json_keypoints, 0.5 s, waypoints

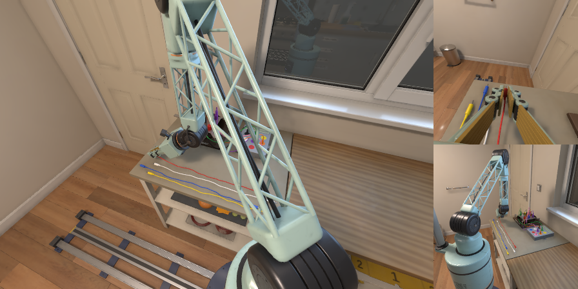R 774 100 854, 62 47 -63, 60 -80 -1, 10. Base. Camera 48 166 1560, 60 -38 -71, -54 -84 0
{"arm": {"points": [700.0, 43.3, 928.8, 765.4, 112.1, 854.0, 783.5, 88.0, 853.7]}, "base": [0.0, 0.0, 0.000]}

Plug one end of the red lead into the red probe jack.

{"arm": {"points": [757.7, -103.9, 1094.5, 771.5, -38.8, 994.1, 784.3, -53.6, 988.3]}, "base": [-0.1, 0.0, 0.000]}
